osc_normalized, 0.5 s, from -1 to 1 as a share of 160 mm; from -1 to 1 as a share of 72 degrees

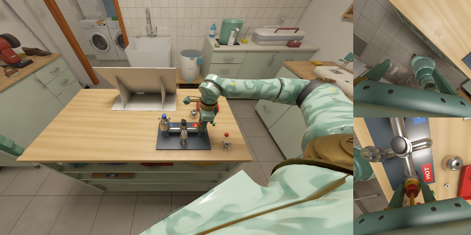R 391 -305 91, 0 1 -100, 89 -45 0, 40. L 413 303 281, 0 0 -100, 0 -100 0, 110. Base. Head -27 48. Camera 130 -35 538, 59 -30 -75, -45 -89 0

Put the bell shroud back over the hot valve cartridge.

[0.003, -0.002, 0.029, 0.000, 0.000, -0.003, 0.04, 0.000, 0.000, 0.000, 0.000, 0.000, 0.000, -1.00, 0.000, 0.000, 0.000, 0.000, 0.000]
